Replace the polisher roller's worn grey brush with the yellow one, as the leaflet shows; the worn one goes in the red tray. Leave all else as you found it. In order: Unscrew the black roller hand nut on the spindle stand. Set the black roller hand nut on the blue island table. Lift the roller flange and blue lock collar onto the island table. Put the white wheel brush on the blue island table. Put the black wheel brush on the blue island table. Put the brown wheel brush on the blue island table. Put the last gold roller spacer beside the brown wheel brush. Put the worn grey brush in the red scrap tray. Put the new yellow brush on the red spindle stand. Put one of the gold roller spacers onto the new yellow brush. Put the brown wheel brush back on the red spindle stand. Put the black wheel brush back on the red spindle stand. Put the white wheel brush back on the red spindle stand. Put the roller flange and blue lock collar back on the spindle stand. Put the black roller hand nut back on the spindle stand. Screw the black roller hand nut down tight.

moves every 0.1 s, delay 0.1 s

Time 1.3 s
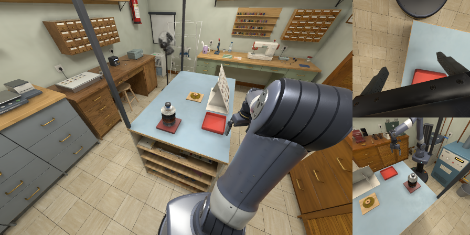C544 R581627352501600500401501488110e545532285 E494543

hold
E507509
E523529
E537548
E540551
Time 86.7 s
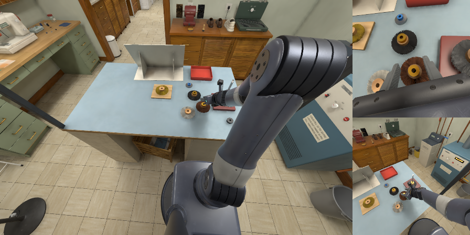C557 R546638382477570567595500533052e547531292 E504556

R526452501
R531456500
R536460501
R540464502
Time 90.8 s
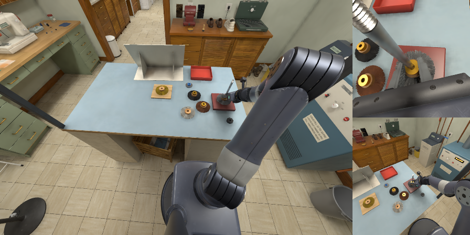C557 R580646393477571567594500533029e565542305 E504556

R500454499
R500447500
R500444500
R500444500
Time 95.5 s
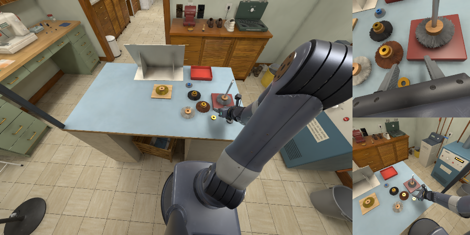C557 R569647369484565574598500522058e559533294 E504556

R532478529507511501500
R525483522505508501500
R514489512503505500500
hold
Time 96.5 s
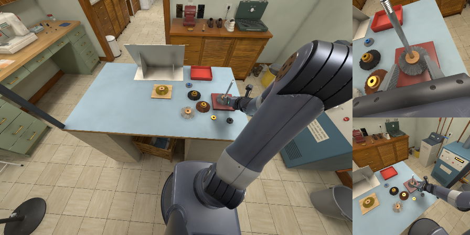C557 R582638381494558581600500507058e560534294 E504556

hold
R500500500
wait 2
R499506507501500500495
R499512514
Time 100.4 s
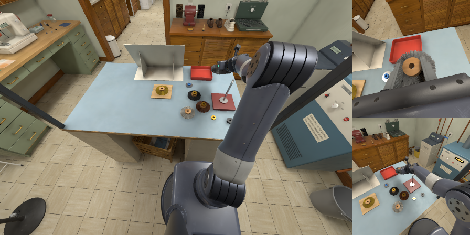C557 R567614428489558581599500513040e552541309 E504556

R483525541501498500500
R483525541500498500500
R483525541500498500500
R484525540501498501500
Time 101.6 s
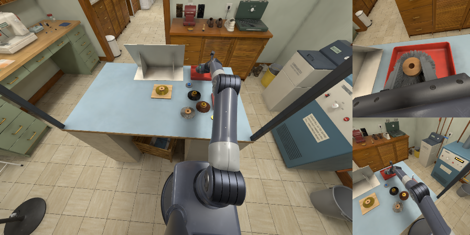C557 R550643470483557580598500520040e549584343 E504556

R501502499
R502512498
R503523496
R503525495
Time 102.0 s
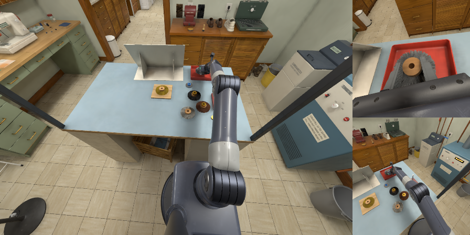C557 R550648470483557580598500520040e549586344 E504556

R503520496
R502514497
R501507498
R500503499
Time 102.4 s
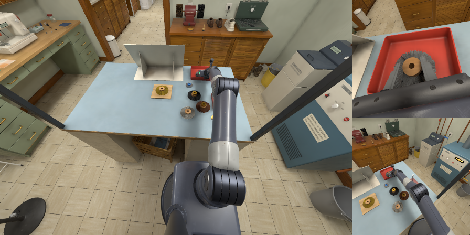C557 R551655469483557581598500520040e550589344 E504556

hold
hold
R500499499500500500500
hold
hold
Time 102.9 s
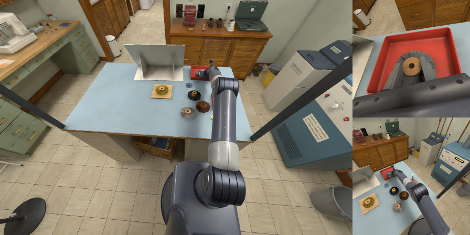C557 R551655469483557581598500520040e550589345 E504556

hold
R500499499500500500511
hold
hold
hold
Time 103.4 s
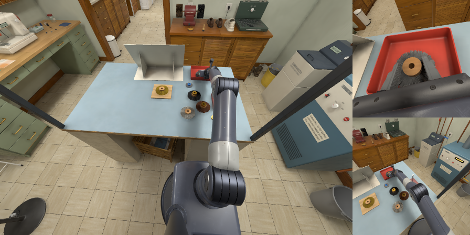C557 R551655469483557581598500520051e550589344 E504556

R501499499
hold
hold
R500499499
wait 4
R500498499499500500500
hold
hold
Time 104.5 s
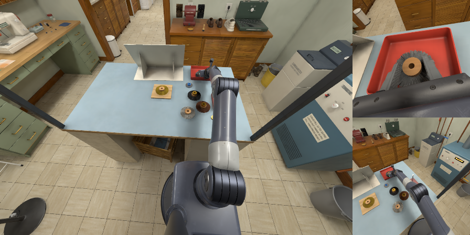C557 R551655469484558580598500520051e550589344 E504556

hold
R500486498
R500470498
R500455499
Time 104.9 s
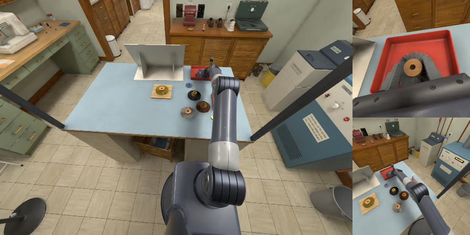C557 R551650469484557580598500520051e550587344 E504556

R500449499
R500444499
R499443499500499500500
R495444496500498500500
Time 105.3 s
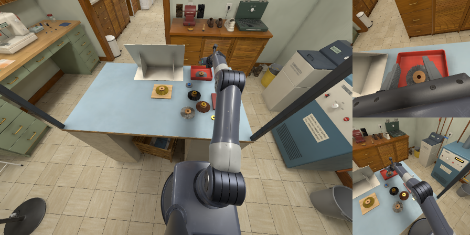C557 R551628469484558580598500520051e549577340 E504556

R490445493500497500500
R481449488499494499500
R473456483499491499507
R464462478498488499500
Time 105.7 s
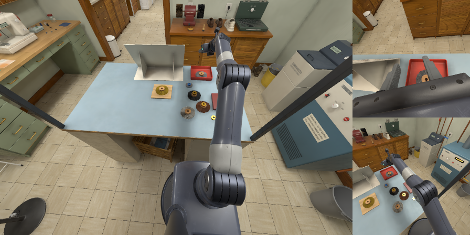C557 R543603464477559578596499529051e546566334 E504556

R458471473498486499500
R454481470498485498500
R452489468498484498500
R451494468497484498500
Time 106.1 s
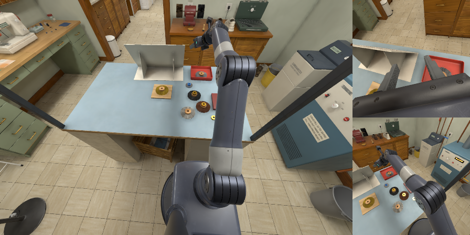C557 R526594453464561570588498547058e542557328 E504556

R451496468497483498500
R451496468497483499500
R451497467497484499500
R452499467497484498500
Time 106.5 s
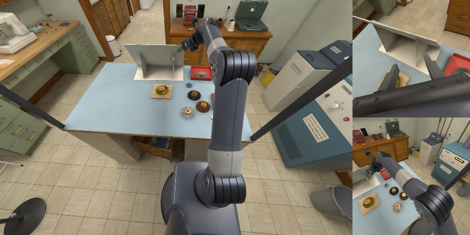C557 R501593437449566555572498569058e535549321 E504556

R452503467497483498500
R454512468498484498500
R457521470498485499500
R465532474498488499500
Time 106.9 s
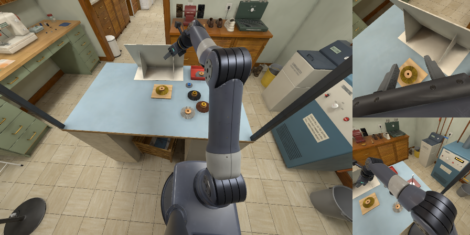C557 R483597425441569541556498583058e530547318 E504556

R473541480498491499500
R482547486499493500500
R490552491499496500500
R497555495
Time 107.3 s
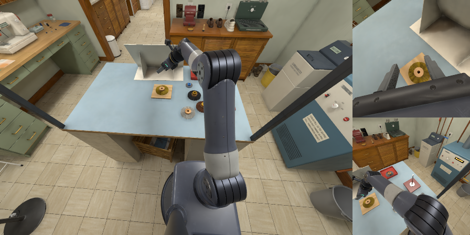C557 R471619418436571531544500590058e525550321 E504556

R500553497
R501545499
R501535499
R501519498
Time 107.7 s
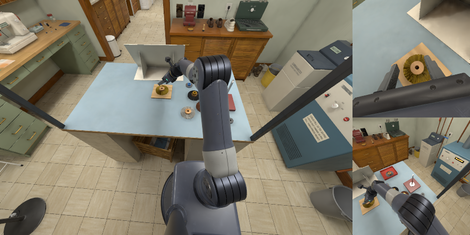C557 R471640417436571531544500590058e523557327 E504556

hold
hold
hold
R501499500
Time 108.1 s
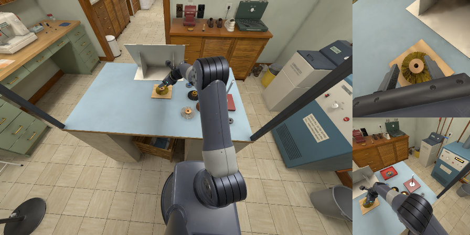C557 R471641417436571531544500590058e523558327 E504556

hold
R499502501
R494506505
R493513507500499500495
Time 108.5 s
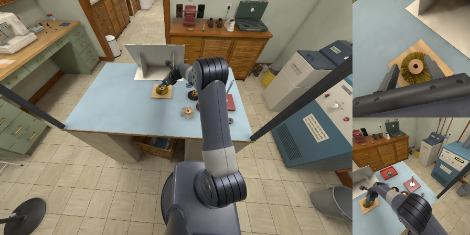C557 R470643419436571531544500590058e522560329 E504556

R497519503
R500521500
R501519499
R501513499
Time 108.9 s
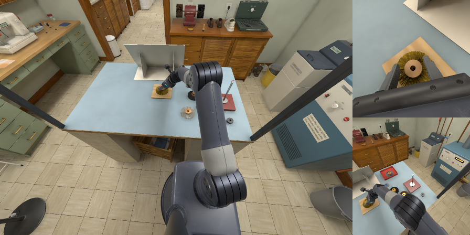C557 R469652420436571530543500590053e521565332 E504556

R501505499
hold
hold
R501499499500501500477
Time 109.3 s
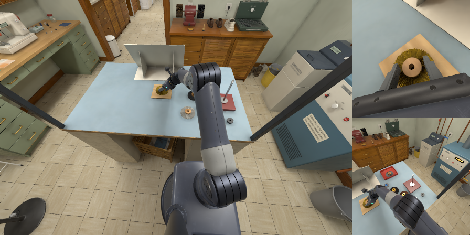C557 R469654420436571530543500590053e521566333 E504556

hold
hold
hold
hold
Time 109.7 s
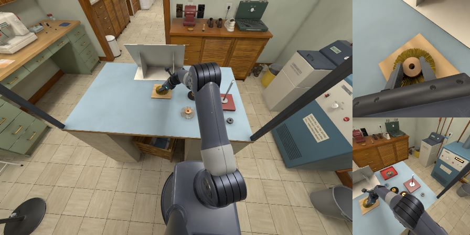C557 R469654420436571531544500590038e521566333 E504556

hold
R501498499500500500490
hold
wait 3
R505486498
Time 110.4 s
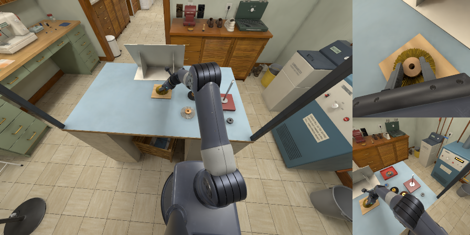C557 R469653420436571531544500590038e521566333 E504556

R512473496501502500500
R527469492501505500500
R541473489500508500500
R548476488500510500500
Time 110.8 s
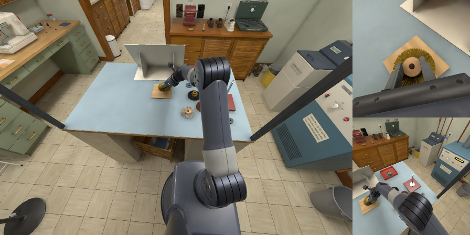C557 R477643418438571535549500587038e525558328 E504556

R549477487500510500500
R549477487499510500500
R549477487499509500500
R549477487500509500500
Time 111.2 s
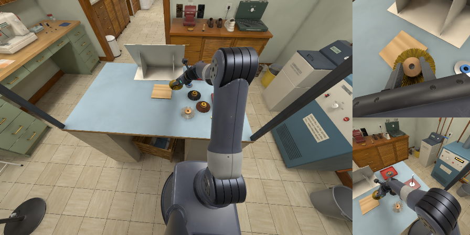C557 R501632412445571544563500578038e536544315 E504556

R549477487500510499500
R549477488500510499500
R549477488500510500500
R548477487500510500500
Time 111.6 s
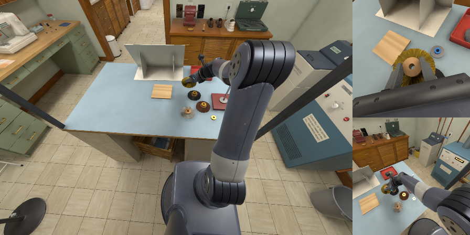C557 R523622407452571552574500567038e543537305 E504556

R548477487500510500500
R549477487500510500500
R549478487500509500500
R549477488500509500500
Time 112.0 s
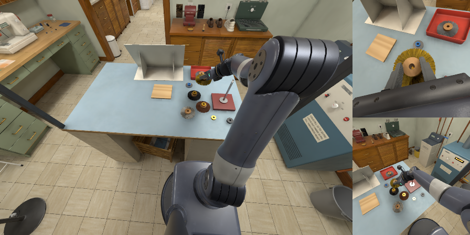C557 R542614402460570558582500557038e547533297 E504556

R549477488500510499500
R549477487500510499500
R548478487500510500500
R549481487500510500500
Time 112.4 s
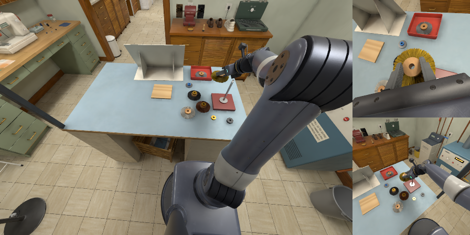C557 R566603396470571564591500542038e551529287 E504556

R546485488500509500500
R532500492500506500500
R515515496500503500500
R504514498
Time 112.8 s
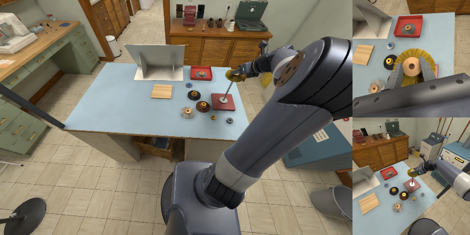C557 R580601392476571567594500534038e554529285 E504556

R500505499500501499500
hold
hold
R500499499
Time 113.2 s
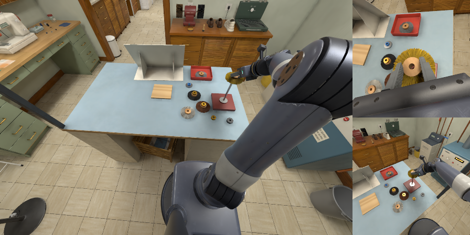C557 R581604392477571567594499533038e554530286 E504556

hold
R500500499
R500502500
R500504500
R500504499
R500504499
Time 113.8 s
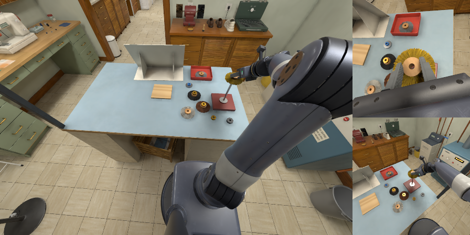C557 R581605392477571567594499533038e555530286 E504556

R500504499
R500503499
hold
hold
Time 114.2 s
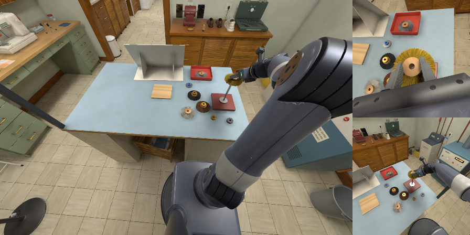C557 R581607392477571567594499533038e555530287 E504556

hold
R500512500
R500525500
R500535499
R500540499
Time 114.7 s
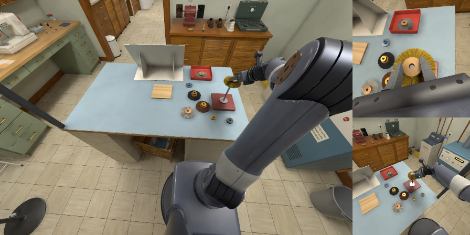C557 R581614392477571567594499533038e557532291 E504556

R500543499
R500543499
R500543499
R500541498
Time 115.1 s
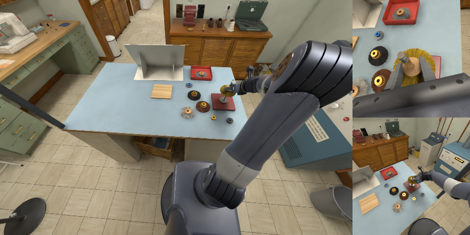C557 R581631392477571567594499533038e561536297 E504556

R500533498
R500524499
R500515499
R500508499
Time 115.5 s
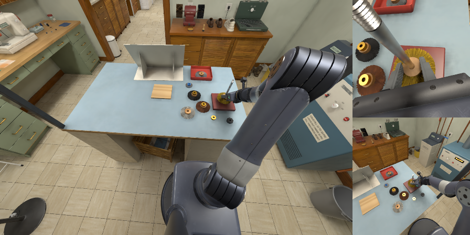C557 R580647392477571567594499533038e566542306 E504556

hold
hold
R500501499499500500514
hold
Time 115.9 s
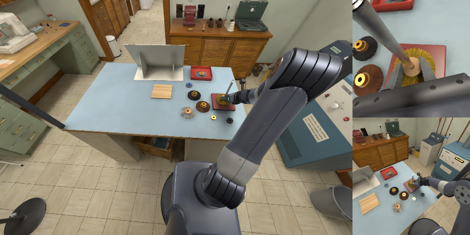C557 R581648392477570567594500533038e566542306 E504556

hold
hold
hold
hold
R502488491
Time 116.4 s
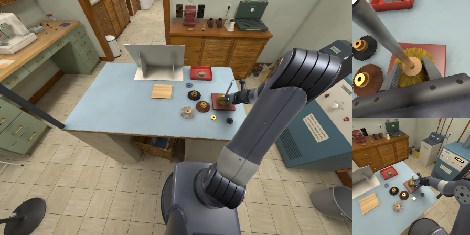C557 R581648392477571567594500533052e566543306 E504556

R504477481
R499476469
R490483460500500500496
R478496459
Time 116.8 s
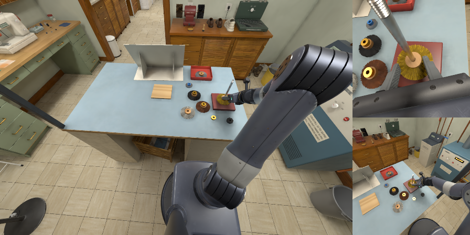C557 R580640382477571567594500533050e562535294 E504556

R470509460
R467516462
R468516463
R472513469
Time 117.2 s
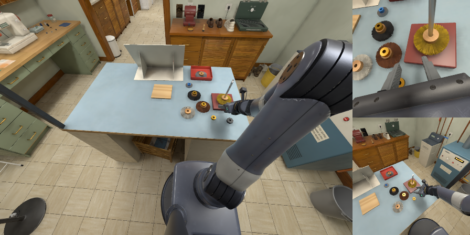C557 R569643367477571567595499533048e558531289 E504556

R478511475
R488506486
hold
hold
